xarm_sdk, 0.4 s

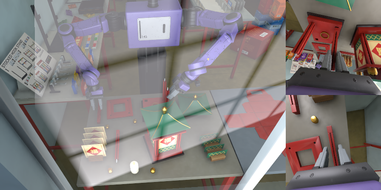R 479 -363 56, 26 1 -97, 5 -100 0, 33. L 536 51 179, 0 -60 -80, 100 1 -1, 17. Base. Camera 1348 -94 971, -72 0 -69, 4 100 -4
right.set_servo_cartesian([479.2, -362.8, 55.9, 180.0, -15.1, 3.1])
right.set_gripper_position(298)
left.set_servo_cartesian([535.8, 50.6, 178.5, -179.6, 37.1, 90.9])
left.set_gripper_position(155)
base.move(0.0, 0.0, 0.0)

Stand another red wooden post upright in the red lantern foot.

right.set_servo_cartesian([479.1, -362.7, 56.0, 180.0, -15.1, 3.1])
left.set_servo_cartesian([536.0, 50.6, 167.4, -179.7, 37.1, 90.9])
left.set_gripper_position(0)
